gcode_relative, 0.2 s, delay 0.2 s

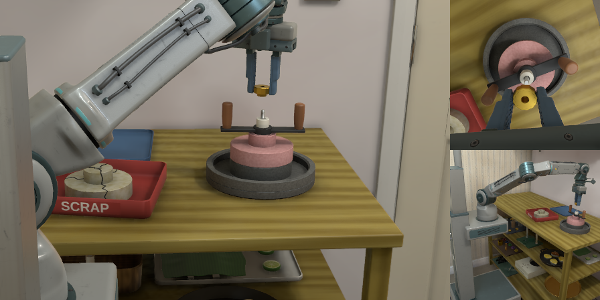R 554 -387 185, 0 1 -100, -36 -93 -1, 30. Base. Camera -789 -176 519, 94 -10 -32, -10 -99 2

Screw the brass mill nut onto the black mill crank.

G91 G1 X-0.6 Y0.5 Z-0.2 A0.1 B-0.1 C-0.2 S0.4
